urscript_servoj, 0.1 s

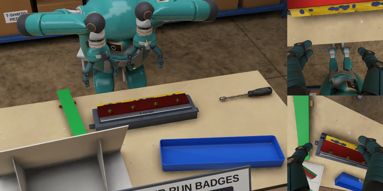R joints 138 66 -80 93 -66 100 125, 516 -159 156, 0 1 -100, -41 91 1, 104, tips 0 -62 146, 12 60 147, -12 60 147. L joints 137 49 -71 95 -67 101 -18, 461 28 151, 0 1 -100, -13 -99 -1, 105, tips 0 62 146, 12 -60 147, -12 -60 147. Torso joints 347. Base. Camera 1699 -270 1021, -76 18 -63, 23 97 -1
servoj([2.4136, 1.1599, -1.4021, 1.6199, -1.1514, 1.7489, 2.1798]) # right
rq_move(44) # right
set_thumb([0.000, -0.062, 0.146]) # right
set_index([0.012, 0.060, 0.147]) # right
set_middle([-0.012, 0.060, 0.147]) # right
servoj([2.3911, 0.8558, -1.2454, 1.6632, -1.1728, 1.7673, -0.3077]) # left
rq_move(43) # left
set_thumb([0.000, 0.062, 0.146]) # left
set_index([0.012, -0.060, 0.147]) # left
set_middle([-0.012, -0.060, 0.147]) # left
set_torso([0.347])
set_base([0.000, 0.000, 0.0000])

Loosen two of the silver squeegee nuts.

servoj([2.3986, 1.0909, -1.4203, 1.5504, -1.1757, 1.7229, 2.2350]) # right
rq_move(76) # right
set_thumb([0.000, -0.056, 0.146]) # right
set_index([0.012, 0.049, 0.147]) # right
set_middle([-0.012, 0.049, 0.147]) # right
servoj([2.3397, 0.8820, -1.2364, 1.6268, -1.2228, 1.7794, -0.5337]) # left
rq_move(75) # left
set_thumb([0.000, 0.056, 0.146]) # left
set_index([0.012, -0.049, 0.147]) # left
set_middle([-0.012, -0.049, 0.147]) # left
